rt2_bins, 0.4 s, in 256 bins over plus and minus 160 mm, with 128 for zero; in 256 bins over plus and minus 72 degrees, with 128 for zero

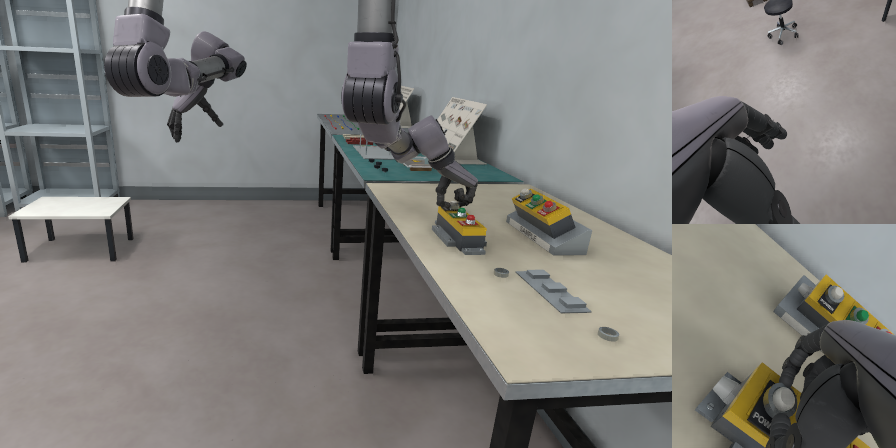R 393 -355 861, 0 1 -100, 56 -83 -1, 13, tips 15 26 108, 23 65 109, 5 44 70, -11 40 62, -27 37 56. L 251 345 1023, 40 -8 -92, 49 -82 28, 96, tips 15 12 123, 26 -105 124, 5 -106 125, -16 -106 122, -40 -102 103. Base. Camera -776 -497 1211, 87 36 -34, 39 -92 4

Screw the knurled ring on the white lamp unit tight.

0 127 130 128 128 128 61 255 128 128 128 128 127 127 128 128 126 128 128 127 128 128 126 128 128 128 128 128 128 0 128 128 128 128 128 128 128 128 128 128 128 128 128 128 128 128 128 128
